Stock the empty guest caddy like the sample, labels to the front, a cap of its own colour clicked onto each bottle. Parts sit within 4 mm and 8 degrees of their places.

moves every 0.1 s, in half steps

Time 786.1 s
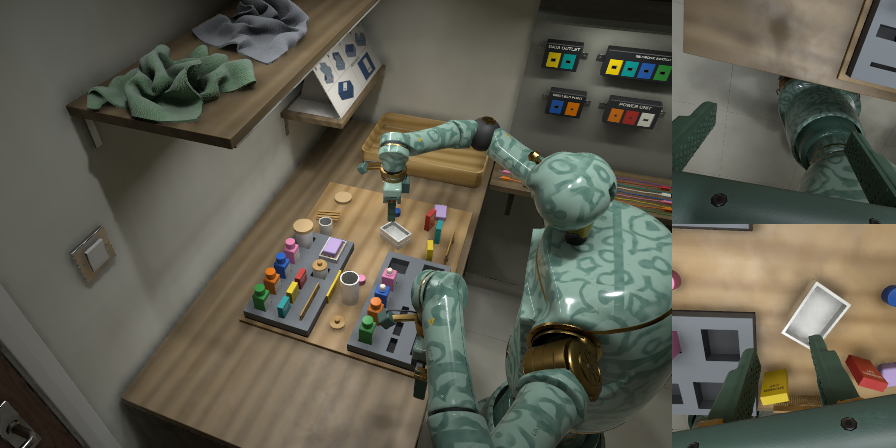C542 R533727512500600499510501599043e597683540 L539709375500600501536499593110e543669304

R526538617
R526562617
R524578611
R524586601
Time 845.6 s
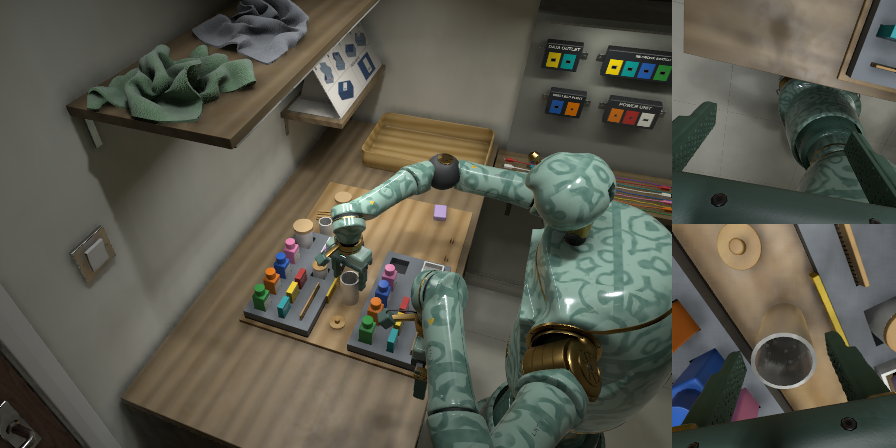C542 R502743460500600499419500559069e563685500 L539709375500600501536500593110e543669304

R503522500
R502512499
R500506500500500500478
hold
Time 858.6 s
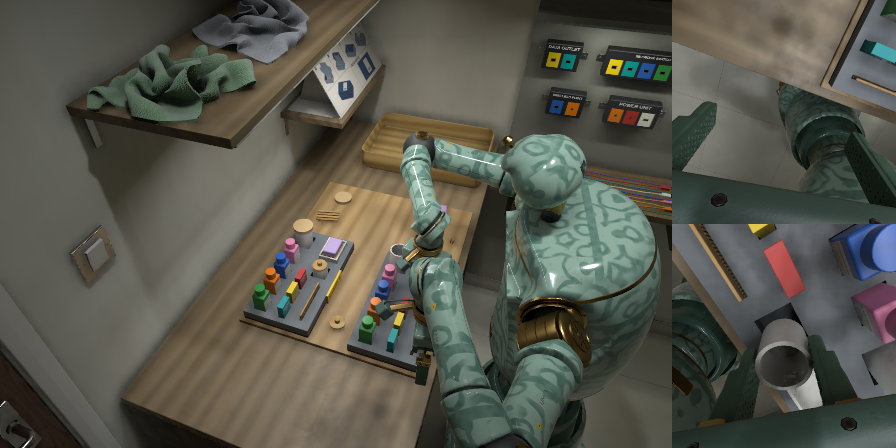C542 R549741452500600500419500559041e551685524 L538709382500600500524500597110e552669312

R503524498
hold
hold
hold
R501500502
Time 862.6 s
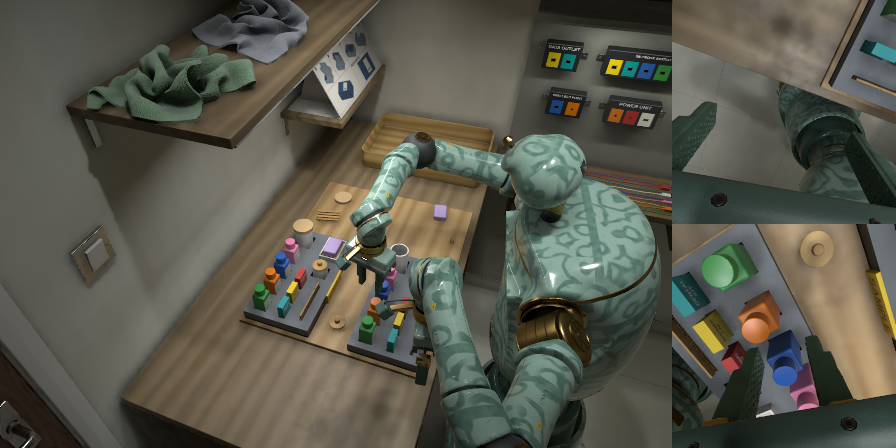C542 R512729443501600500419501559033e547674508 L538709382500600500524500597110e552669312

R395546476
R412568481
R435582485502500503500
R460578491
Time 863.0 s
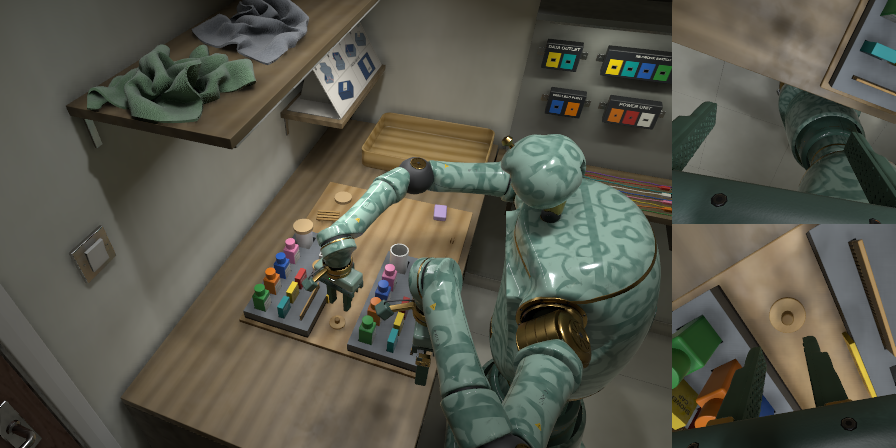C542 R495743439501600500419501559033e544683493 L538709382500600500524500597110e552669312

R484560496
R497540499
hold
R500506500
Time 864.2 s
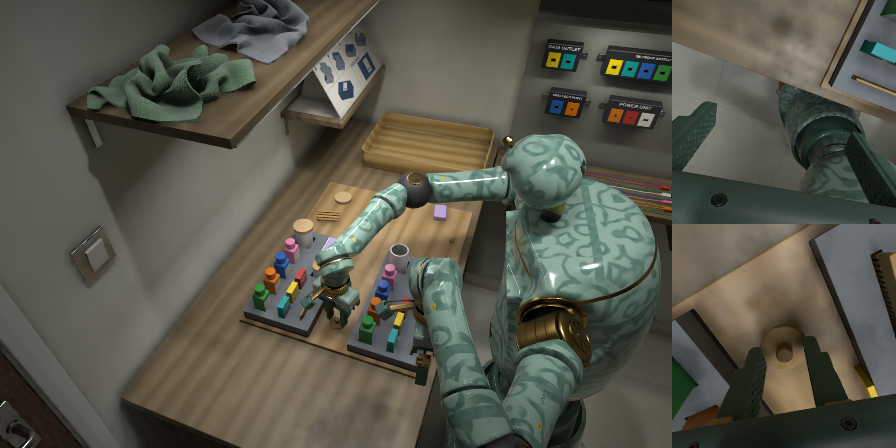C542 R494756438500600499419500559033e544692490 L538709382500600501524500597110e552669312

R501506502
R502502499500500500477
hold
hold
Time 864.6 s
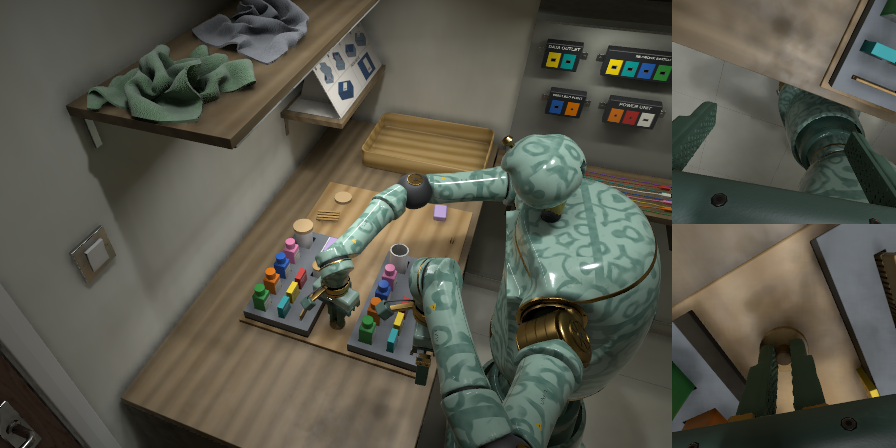C542 R494757438500600499419500559013e544692490 L538709382500600501524500597110e552669312

hold
R501496502
R501478502500500500497
R503452501500500500505
R518422503e501460521
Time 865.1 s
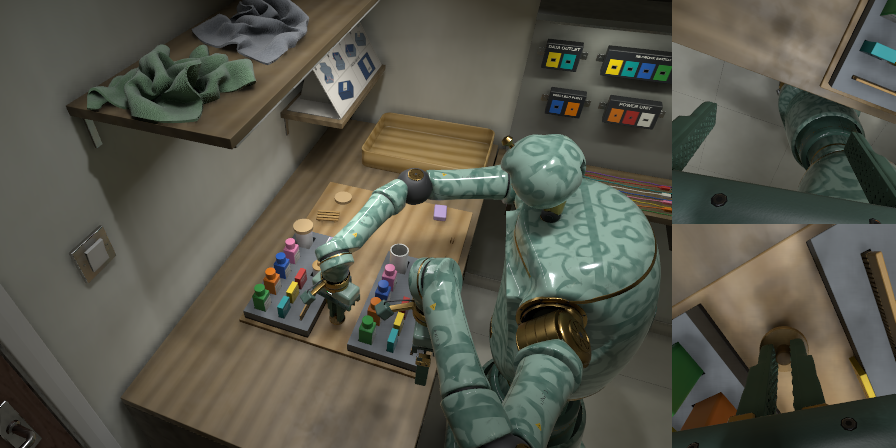C542 R494752438500600499419500559013e544689491 L538709382500600501524500597110e552669312

R537402508
R563394516
R589400521
R609424526
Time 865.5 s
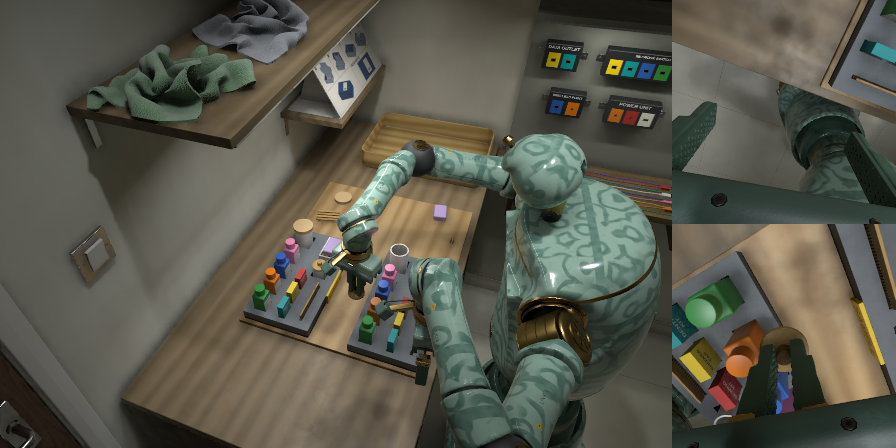C542 R509729442498600499419499558013e546677503 L538709382500600501524499597110e552669312

R620456529
R624492528
R624522528
R616550526
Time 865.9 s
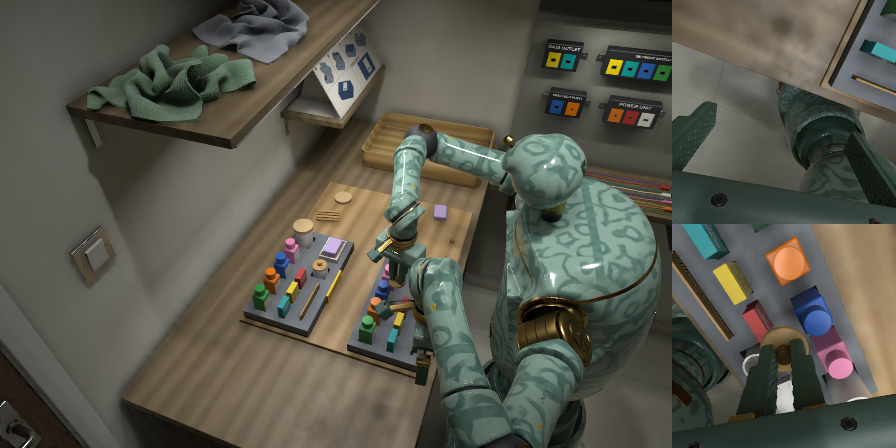C542 R535729448499600500419499559013e550674518 L538709382500600501524499597110e552669312

R602566523
R577562517
R550544510e500540516
R526524505499500498500
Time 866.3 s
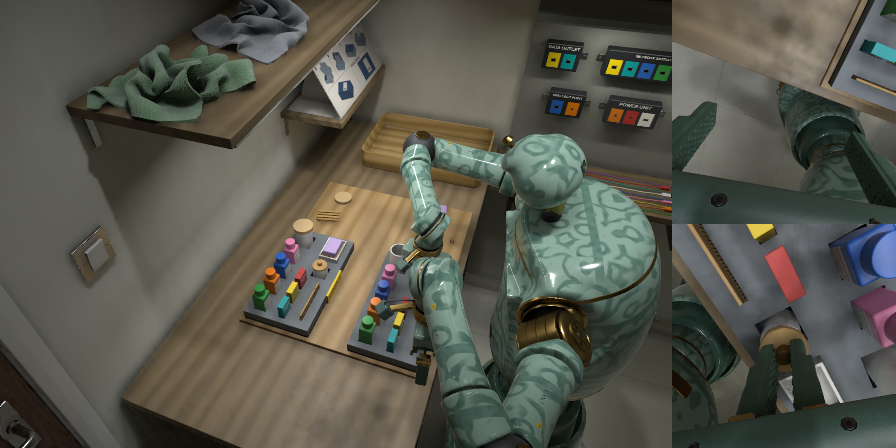C542 R548740451499600500419499559013e551683524 L538709382500600501524500597110e552669312

hold
hold
hold
R502502499
R502504499
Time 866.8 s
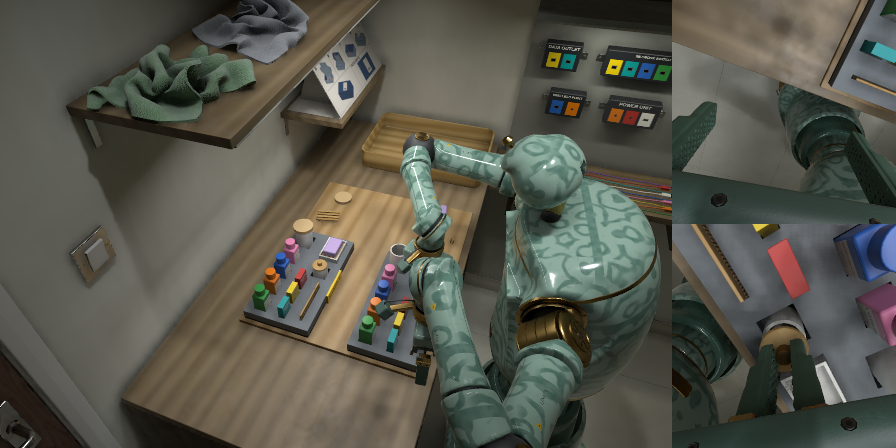C542 R549741452500600500419500559013e551685524 L538709382500600501524500597110e552669312

R502506499
R502508499
R503510501
R501510502
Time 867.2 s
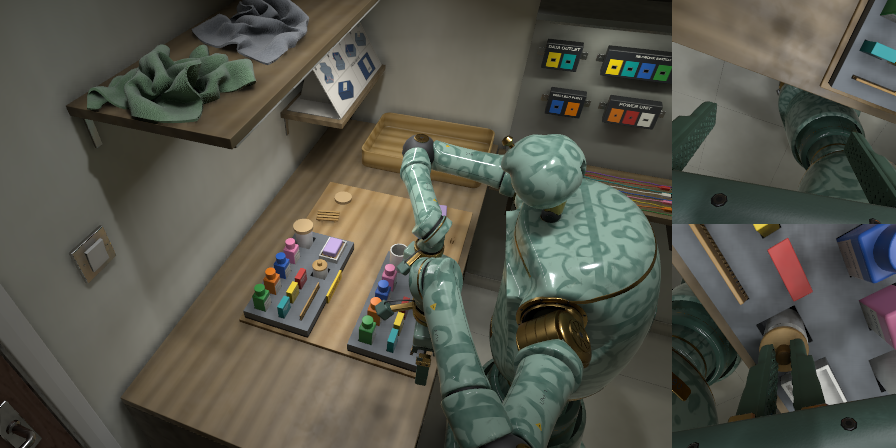C542 R550743452500600500419500559013e551686524 L538709382500600501524500597110e552669312

R500510500
R500510500
hold
R500502500
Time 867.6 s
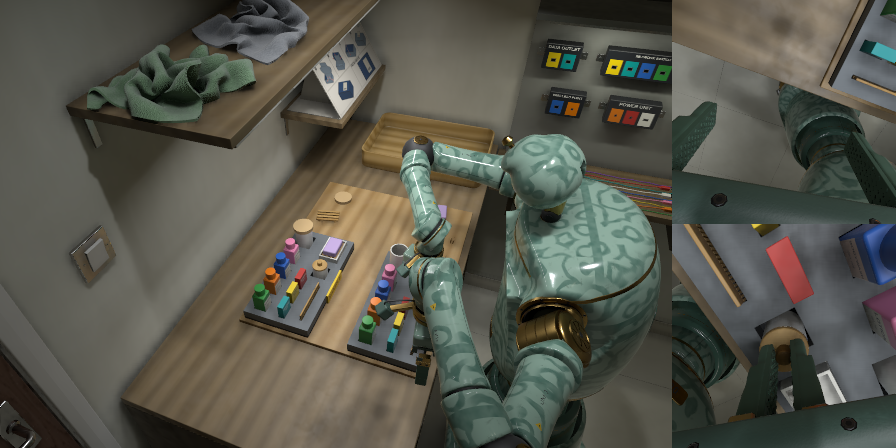C542 R550745452500600500419500559013e551687524 L538709382500600501524500597110e552669312

hold
hold
R502502499500500500511
hold
hold
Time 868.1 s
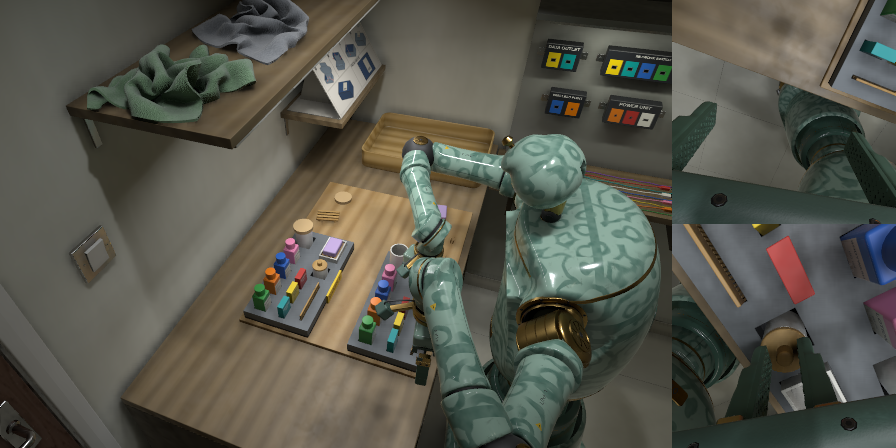C542 R550745452500600500419500559024e551687524 L538709382500600501524500597110e552669312

R501498502
R499486503
R498464504500502500500
R488446514500506500503
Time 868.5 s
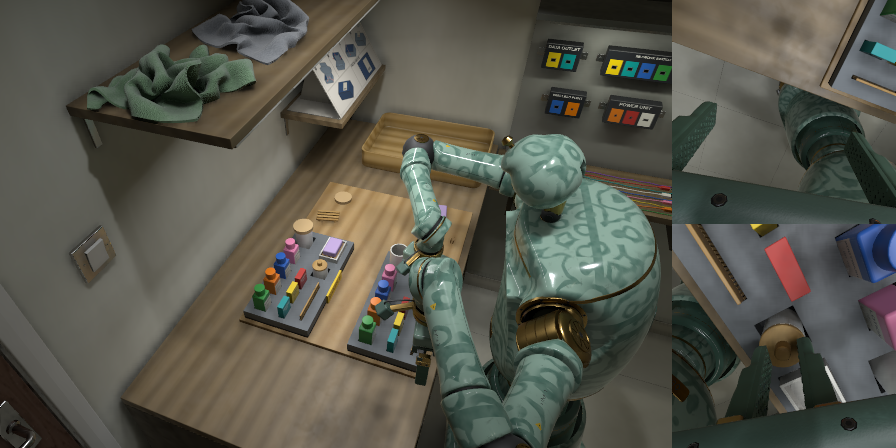C542 R549742452500600500419500559024e551685525 L538709382500600501524500597110e552669312

R475438536500512500500
R460450559500520500504
R448472580500526500500
R439492592502530499505
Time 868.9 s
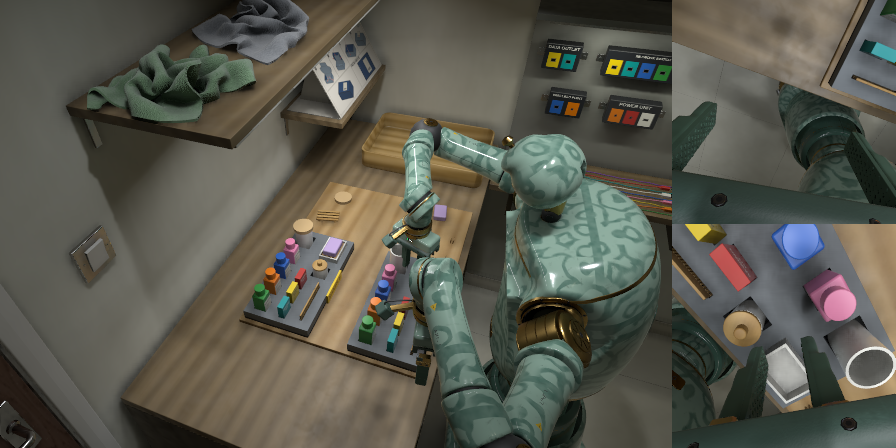C542 R541732463500600499428501569030e557679535 L538709382500600501524500597110e552669312

R433500598502532499500
R432500601503532501505
R433500603503532501500
R432500601503534501504
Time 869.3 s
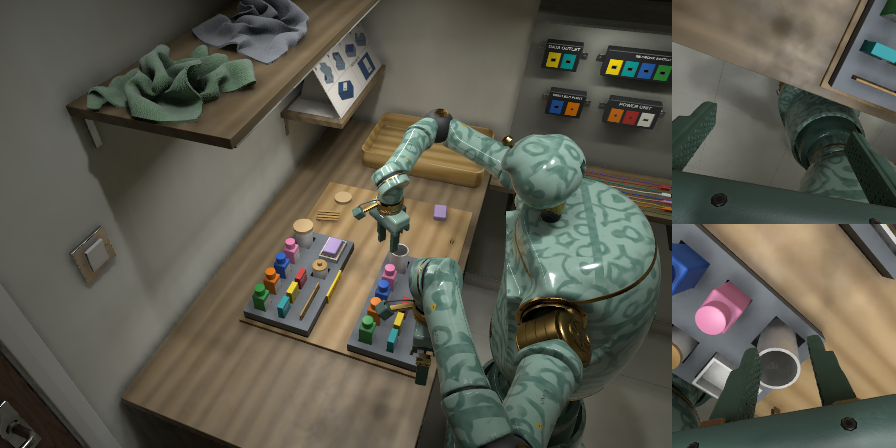C542 R528731482500600499444501583040e566679546 L538709382500600501524500597110e552669312

R432500601501534502500
R430500602501532502505
R430502602503532501500
R430504602503534501505
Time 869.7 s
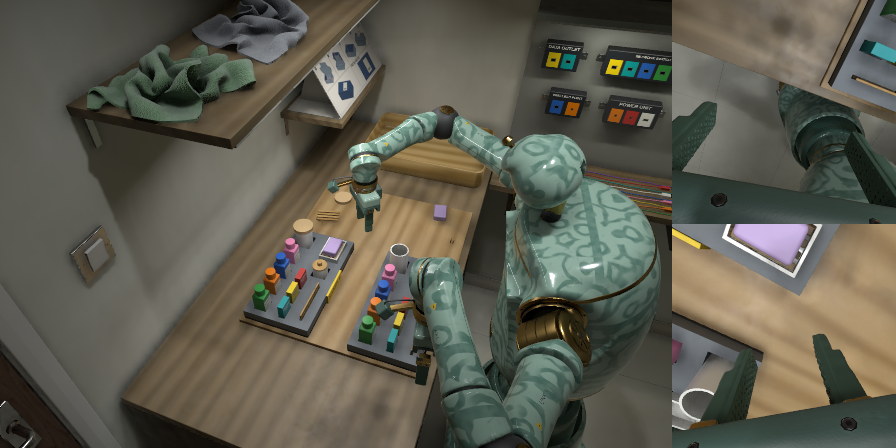C542 R511731506500600499469501595049e570679549 L538709382500600501524500597110e552669312

R432508601503534501500
R432524601503534501505
R432550601503532501500
R435570594503530501503
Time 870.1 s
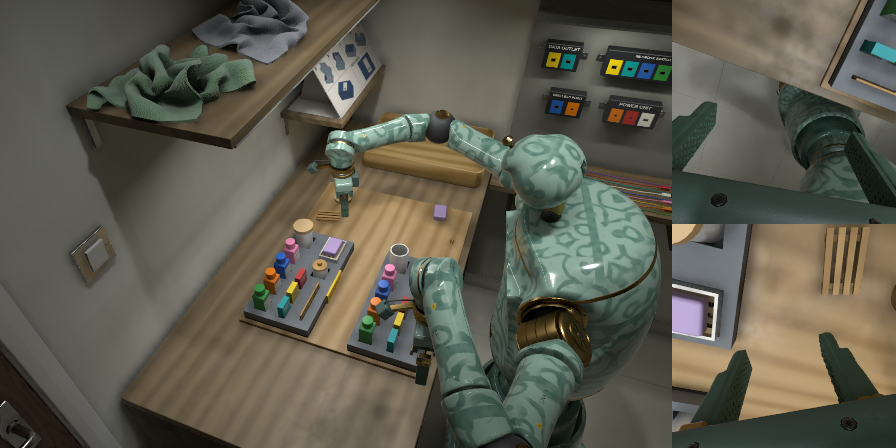C542 R497736528501600499493501600059e566682546 L538709382500600501524500597110e552669312

R440582587503528501500
R453574570504524502500
R468558547504516502500
R481534527503508501500
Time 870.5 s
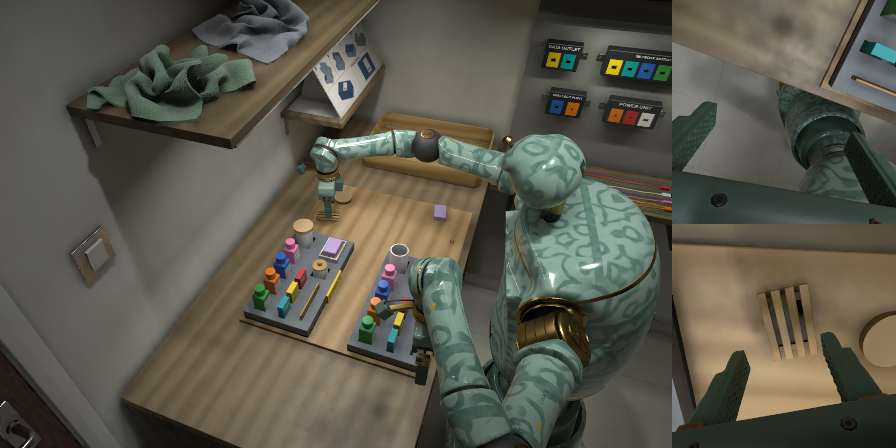C542 R486751543501600499511501599062e558691537 L538709382500600500524500597110e552669312

R492516510
R497504499501500502500
hold
hold
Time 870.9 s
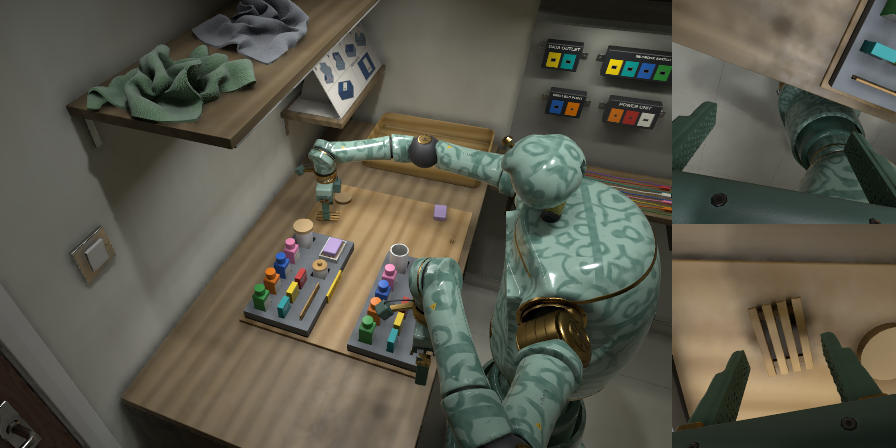C542 R485753544500600500512500599062e557693535 L538709382500600500524500597110e552669312

R500506500
R498512501
R500516500
R500518500
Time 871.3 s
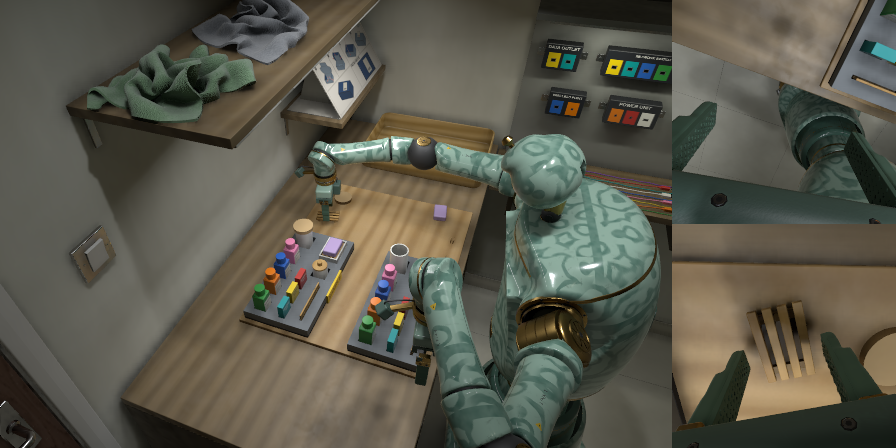C542 R485756544500600500512500599062e556694534 L538709382500600500524500597110e552669312

R500514500
R499508498
R502504499
R502502499500500500480
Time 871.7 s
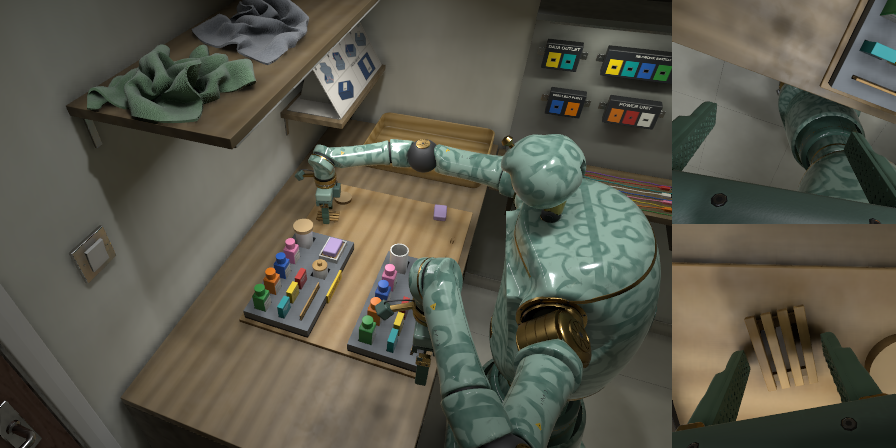C542 R485758544500600500512500599062e556696534 L538709382500600501524500597110e552669312

hold
hold
hold
R503496498
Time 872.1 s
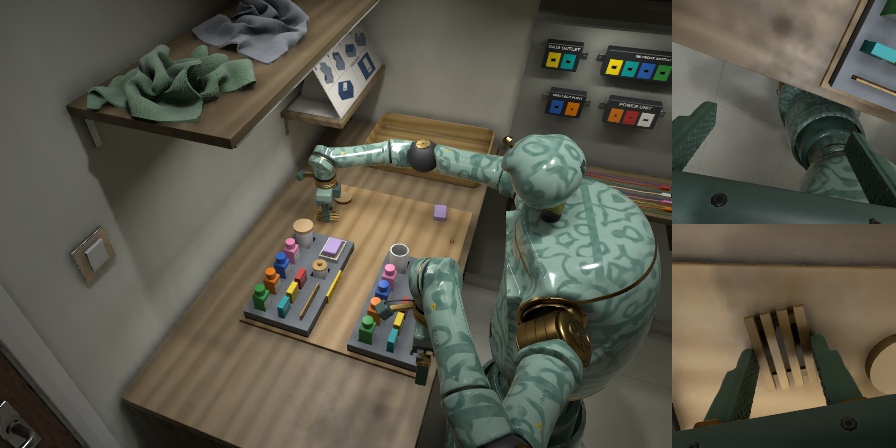C542 R485758544500600500512500599045e556696534 L538709382500600501524500597110e552669312

R512476488500494500496
R525450476501488502500
R545420455502476499500
R567400437501466497500
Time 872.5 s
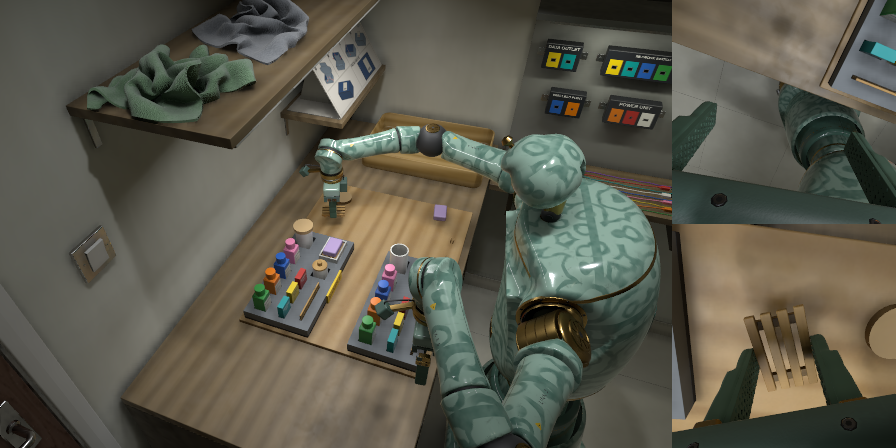C542 R490749539500600501502499600045e562689543 L538709383500600500524500597110e552669312

R581396421501460497500
R588408413501456495500
R591442411501454495500
R593472410501452495500
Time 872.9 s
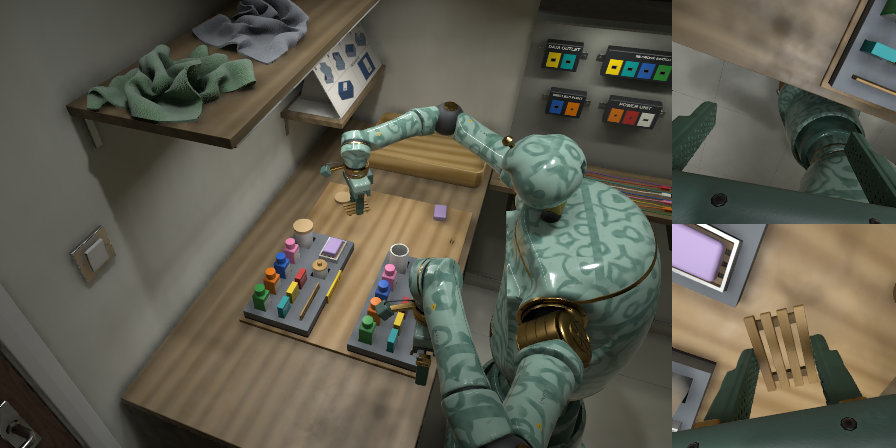C542 R511730519500600504466496594045e573677551 L538709382500600501524499597110e552669312

R593490410501452495500
R592496408501452495500
R592500408500452493500
R592498408500452493500
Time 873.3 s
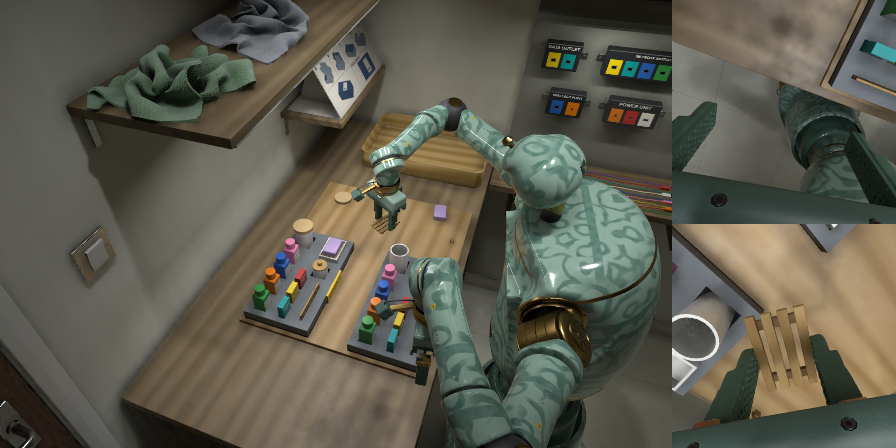C542 R530730500502600507435496576045e575675553 L538709382500600500524500597110e552669312

R592498408502452492500
R592500408502454492500
R588512410500456493500e457508463
R582528419499458494500e452524459
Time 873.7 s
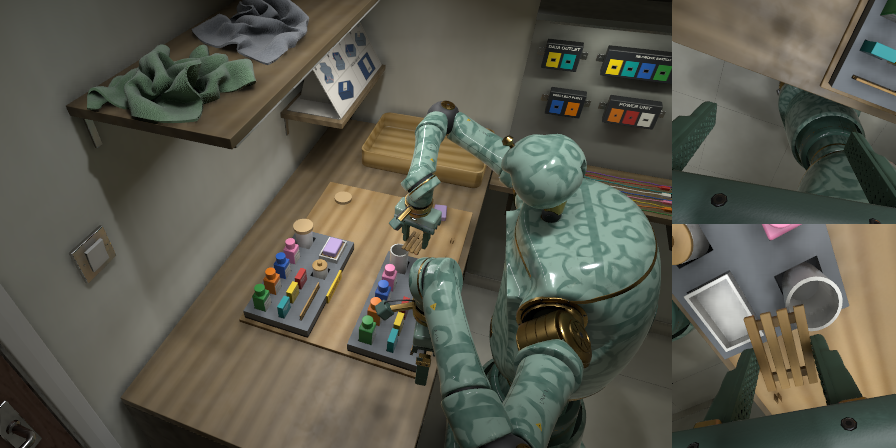C542 R549732481503599510414497551045e569674547 L538709382500600500524500597110e552669312

R568550434499464494500
R549566450500474496500
R529560471501486497500
R512544488499494498500
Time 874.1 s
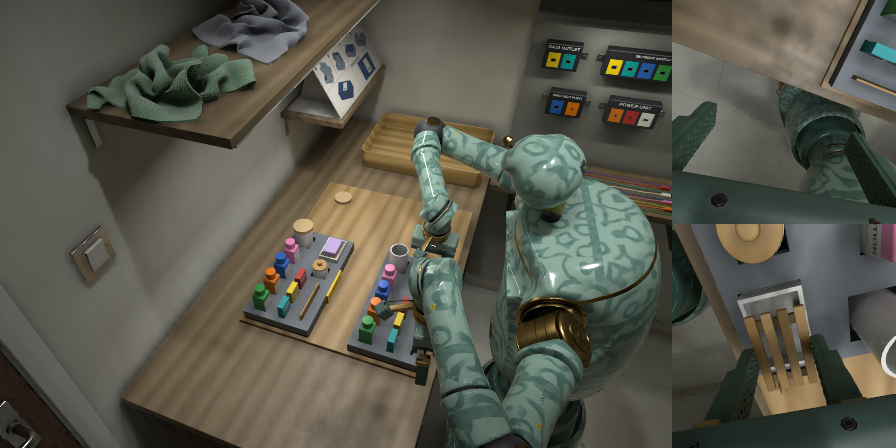C542 R558743473504599511407499536045e560681539 L538709382500600500524500597110e552669312

R503524498
R502508499
hold
hold
hold
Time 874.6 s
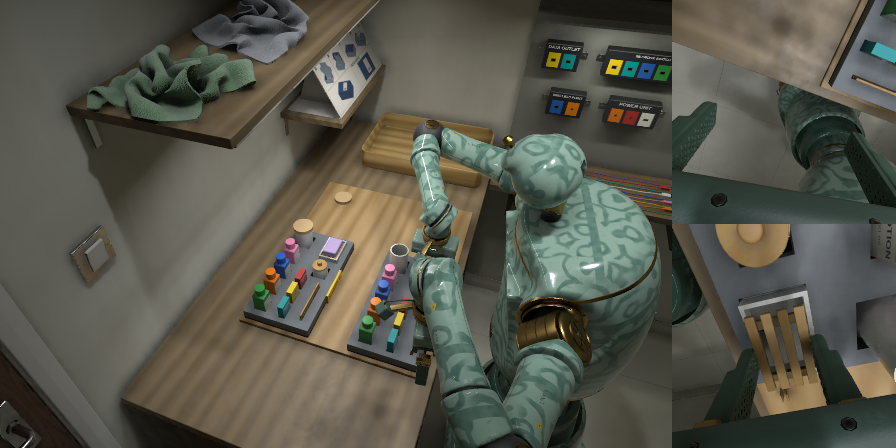C542 R558746473504599511407500536045e560683539 L538709382500600501524500597110e552669312

R500502500
R500504500
R501506502
R501508502
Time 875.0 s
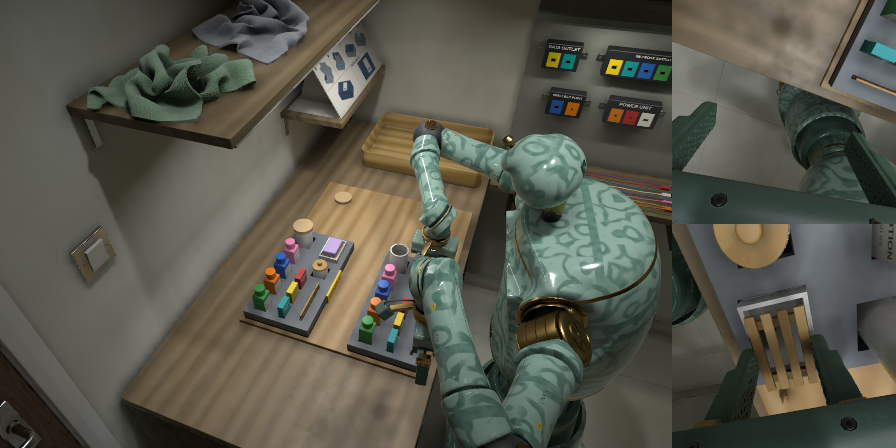C542 R558747473504599511407500536045e559684539 L538709382500600501524500597110e552669312

R502508499
R501506497
R500506496
R499504494
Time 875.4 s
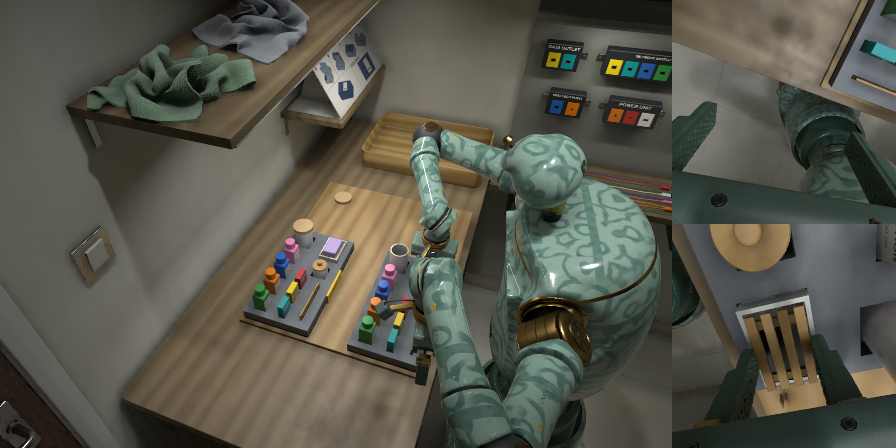C542 R558749472504599511407500536045e559685538 L538709382500600501524500597110e552669312

hold
R498500497501500502500
hold
hold
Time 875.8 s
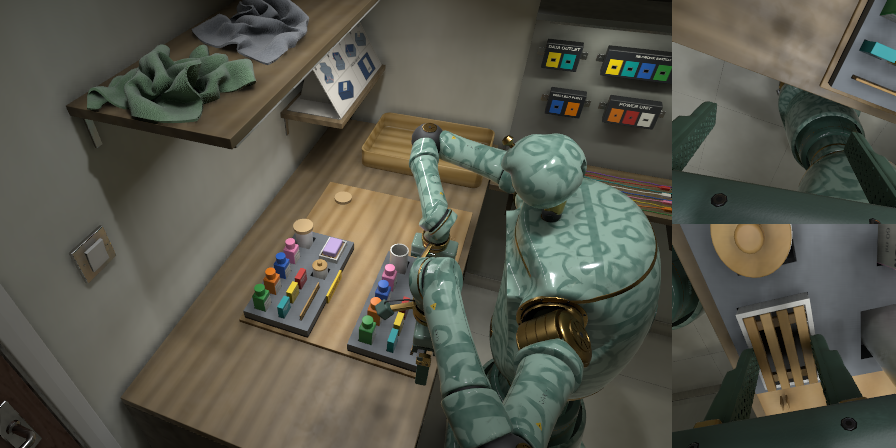C542 R558749472504599512407500536045e558685537 L538709382500600500524500597110e552669312

R500498500
hold
hold
R502500499
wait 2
R500500500500500500510
hold
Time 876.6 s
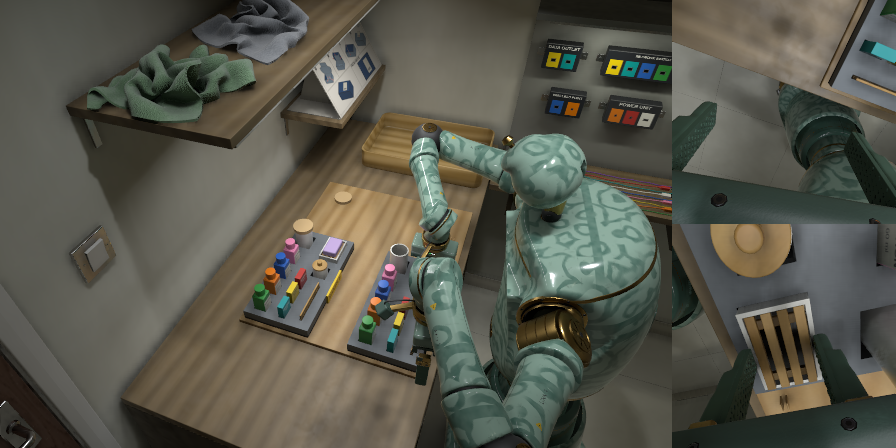C542 R558749472504599511407499536055e558685537 L538709382500600501524500597110e552669312

hold
R502498499
R500488507
R497472523500498500500
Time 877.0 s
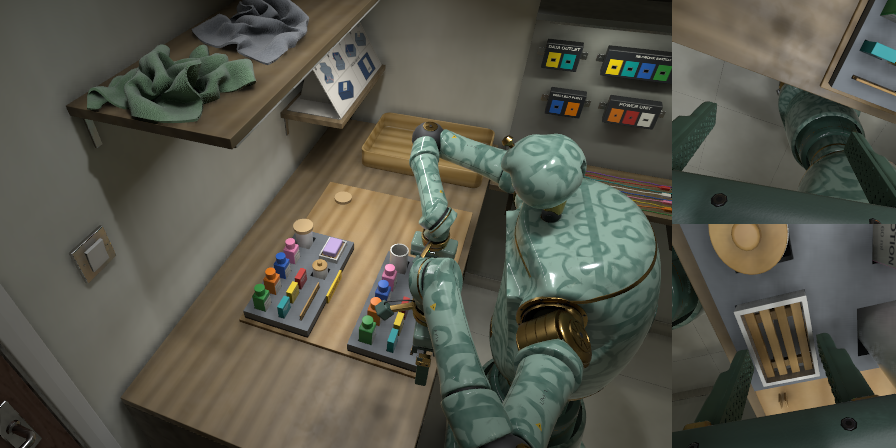C542 R558748472504599511407499536055e559684538 L538709382500600501524500597110e552669312

R491462547497496499500
R487464575496496500500
R488476598496496500500
R491488610497494499500
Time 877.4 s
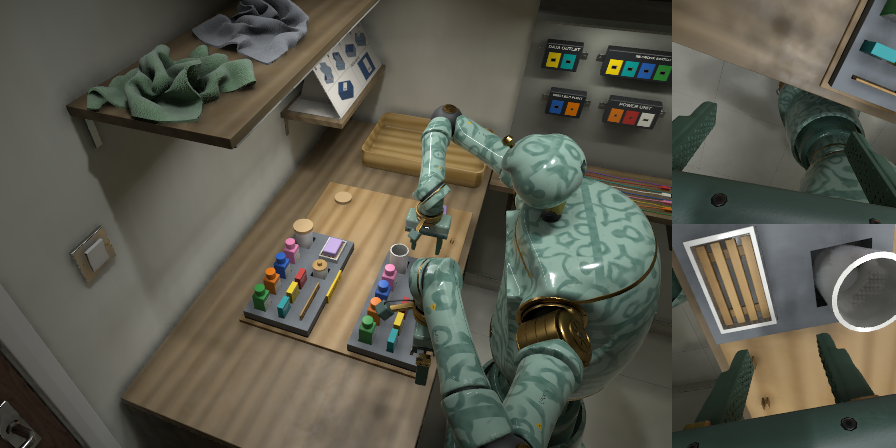C542 R555741490503600508405500532055e573679552 L538709382500600501524499597110e552669312

R497496616497492499500
R505500618497492502500
R517500615497492502503
R532500612496494500500
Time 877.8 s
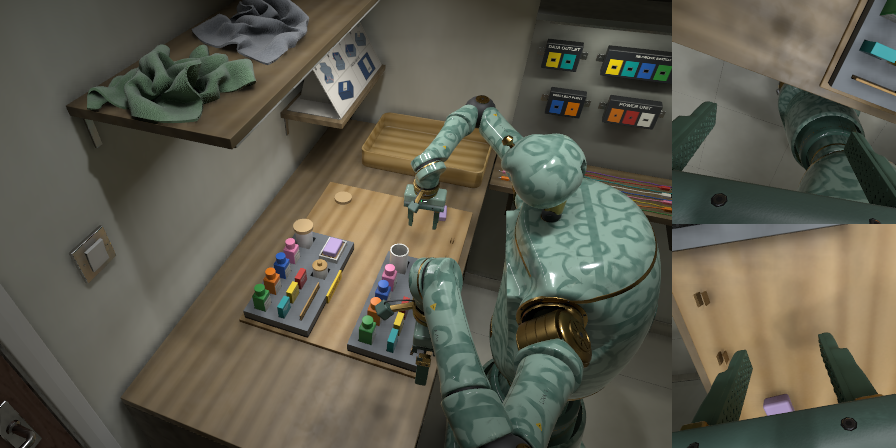C542 R557741515502600504404501527058e599681566 L538709382500600501524499597110e552669312

R546500608497494499500
R556504606498492501500
R563518598498492501500
R564538588497494499500
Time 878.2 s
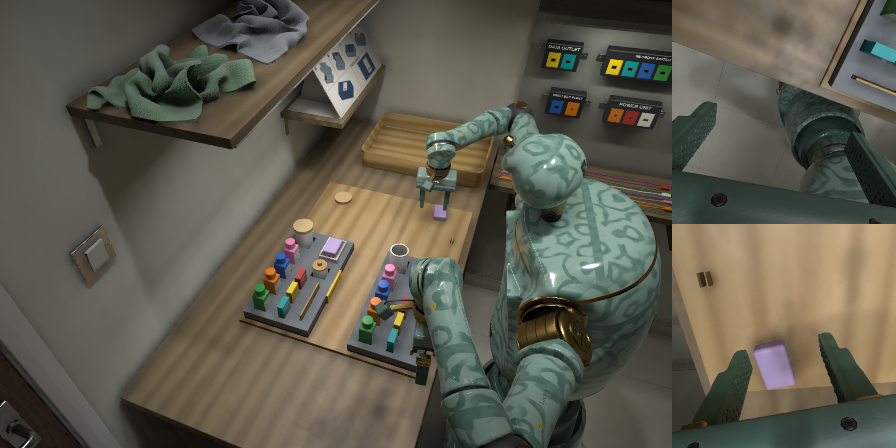C542 R567743534500600501402500522058e629688570 L538709382500600501524499597110e552669312

R553546569497496499500
R539542549
R524528528502498499500
R512512512
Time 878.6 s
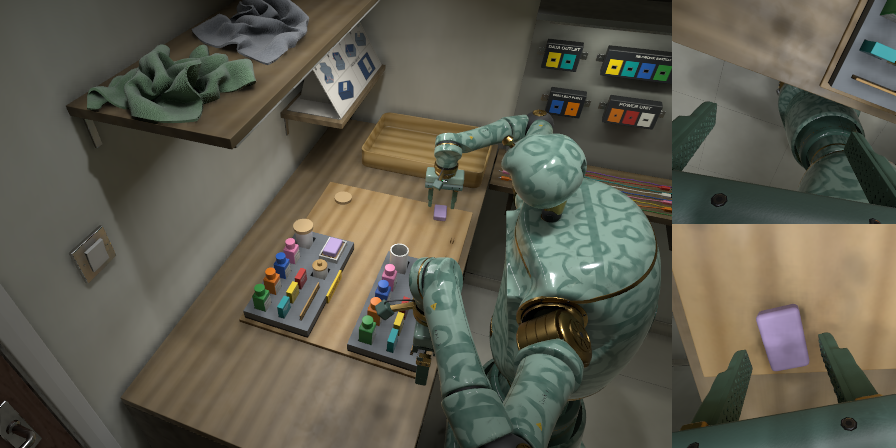C542 R575751545500600499402500520058e644694567 L538709382500600501524500597110e552669312

hold
hold
hold
R499510498
R499520498
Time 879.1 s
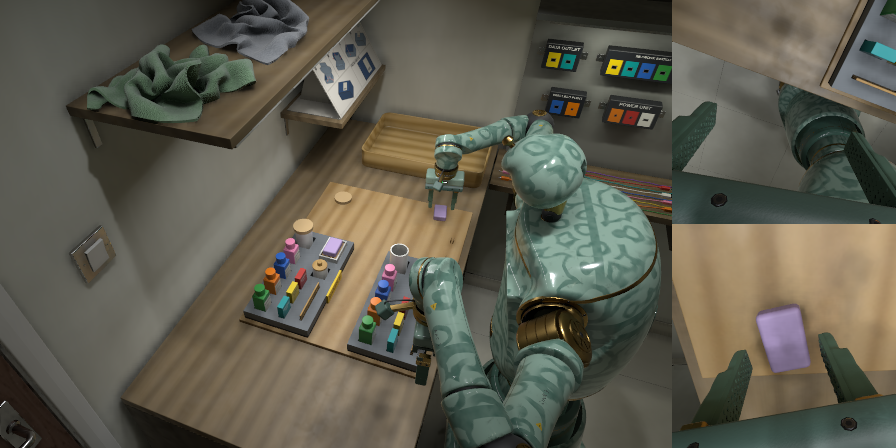C542 R575753545501600500402501520058e644694567 L538709382500600501524500597110e552669312

R502526499
R502526499
R500520500
R500514500
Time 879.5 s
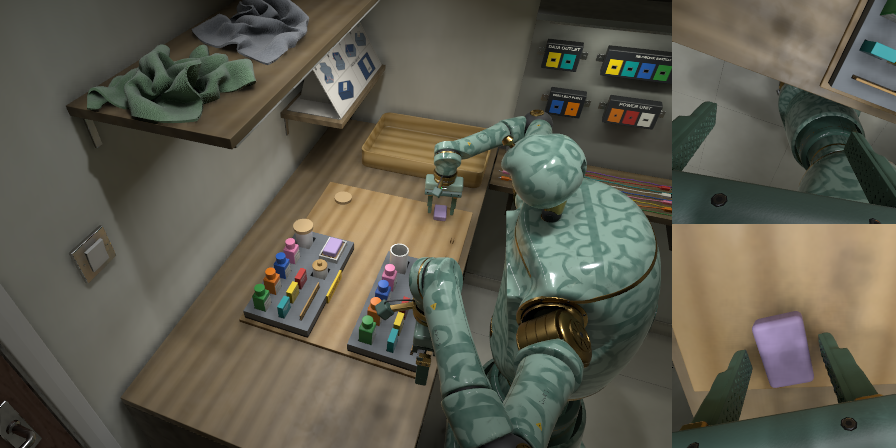C542 R575758545501600500402501520058e643694567 L538709382500600500524500597110e552669312

hold
R500502500501500502478
hold
hold
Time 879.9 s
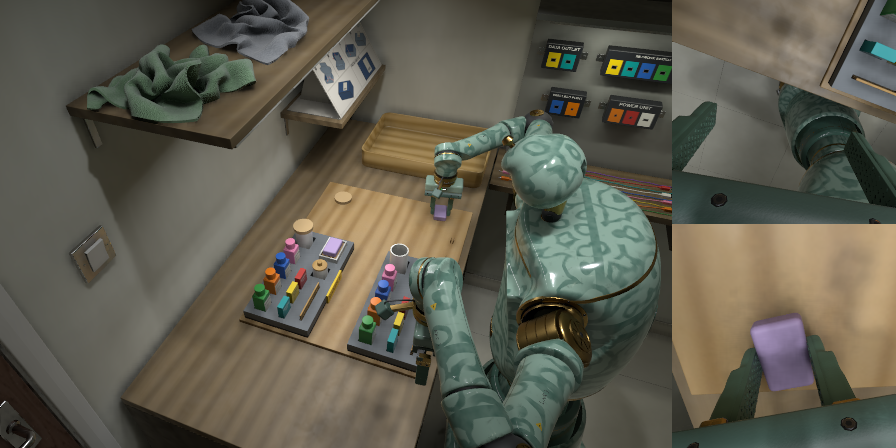C542 R575759545500600500402500520039e643694567 L538709382500600500524500597110e552669312

hold
R499496498
R490478487500500500496
R479456473498502501500
R461432451500504500500
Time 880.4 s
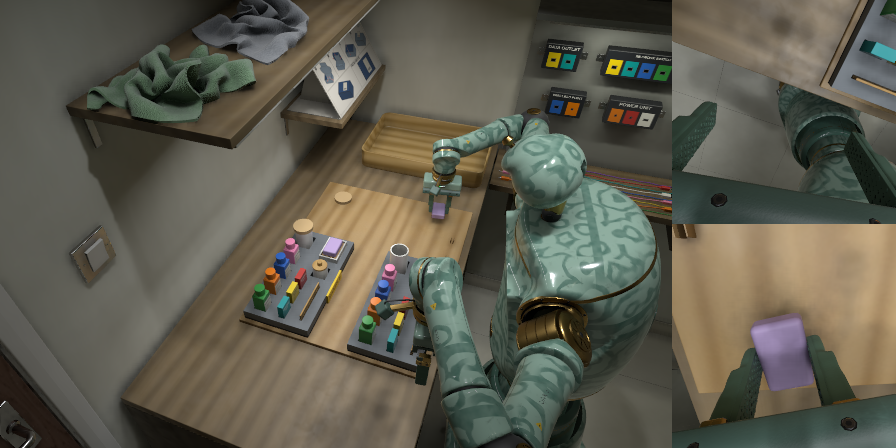C542 R572752541500600500402500521039e641693568 L538709382500600500524500597110e552669312

R446418430500504500500
R439434413500506500500e383452511
R440458403498508501500e375446498
R447480396498508501500
